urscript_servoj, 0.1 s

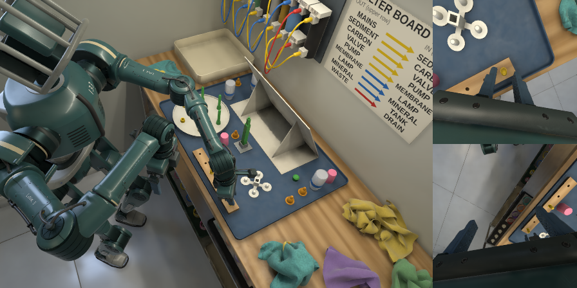R joints 106 30 -85 104 -74 99 -104, 408 -82 1095, 0 0 -100, 0 100 0, 110. L joints 87 0 -95 52 78 -76 -122, 614 -9 928, 26 2 -97, 8 -100 0, 30. Torso joints 399. Base. Camera 640 -503 1877, -12 59 -80, 96 27 6
servoj([1.8458, 0.5160, -1.4884, 1.8122, -1.2835, 1.7213, -1.8134]) # right
rq_move(0) # right
servoj([1.5204, -0.0015, -1.6538, 0.9002, 1.3589, -1.3311, -2.1255]) # left
rq_move(186) # left
set_torso([0.399])
set_base([0.000, 0.000, 0.0000])

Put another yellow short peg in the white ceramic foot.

servoj([1.8454, 0.5160, -1.4885, 1.8113, -1.2836, 1.7213, -1.8140]) # right
servoj([1.5024, -0.0066, -1.6578, 0.8860, 1.3491, -1.3149, -2.1297]) # left
